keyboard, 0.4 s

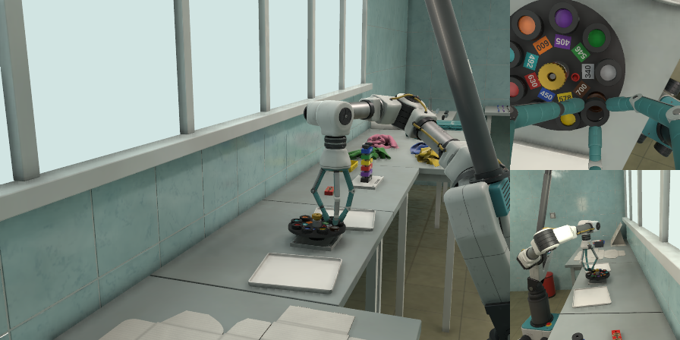R 213 460 1466, 0 100 -1, 85 0 -52, 26, tips 0 -20 199, 17 10 199, -16 10 199. Base. Camera 1361, 0 21 98, 100 2 0

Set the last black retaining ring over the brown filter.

> d2 f8 w2 x15
